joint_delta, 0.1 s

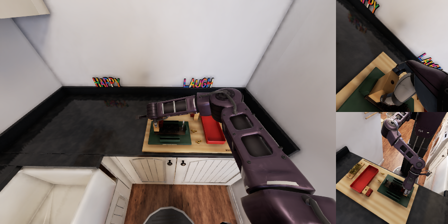R joints 90 12 -112 87 -129 67 -84, 569 27 125, 0 0 -100, 100 -10 0, 49, tips 13 9 105, 20 71 105, 5 71 105, -8 34 51, -18 33 46. Torso joints 808. Camera 134 -7 623, 71 -5 -70, -7 -100 0

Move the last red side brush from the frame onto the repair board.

R552512521526552526475485t503538489i499480497m499480495r499500499l500500499
